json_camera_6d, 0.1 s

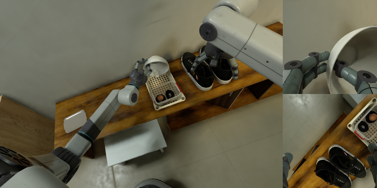R 273 -89 562, 20 50 84, -86 -32 39, 126, tips 0 -75 146, 12 74 147, -12 74 147. L 27 -173 821, 38 -80 46, 86 48 14, 0, tips 0 6 144, 12 -7 145, -12 -9 145. Camera 783, -20 -50 -84
{"right": {"position": [0.273, -0.089, 0.562], "rotation": [-0.467, 0.805, -0.367, -0.862, -0.321, 0.393], "gripper": 0.126, "thumb": [0.000, -0.075, 0.146], "index": [0.012, 0.074, 0.147], "middle": [-0.012, 0.074, 0.147]}, "left": {"position": [0.027, -0.173, 0.821], "rotation": [0.332, -0.347, -0.877, 0.865, 0.483, 0.136], "gripper": 0.000, "thumb": [0.000, 0.006, 0.144], "index": [0.012, -0.007, 0.145], "middle": [-0.012, -0.009, 0.145]}}

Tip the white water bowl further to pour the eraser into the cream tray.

{"right": {"position": [0.273, -0.088, 0.562], "rotation": [-0.467, 0.805, -0.366, -0.862, -0.321, 0.392], "gripper": 0.126, "thumb": [0.000, -0.075, 0.146], "index": [0.012, 0.074, 0.147], "middle": [-0.012, 0.074, 0.147]}, "left": {"position": [0.027, -0.165, 0.816], "rotation": [0.333, -0.267, -0.904, 0.877, 0.440, 0.194], "gripper": 0.000, "thumb": [0.000, -0.014, 0.132], "index": [0.012, 0.006, 0.139], "middle": [-0.012, 0.010, 0.136]}}
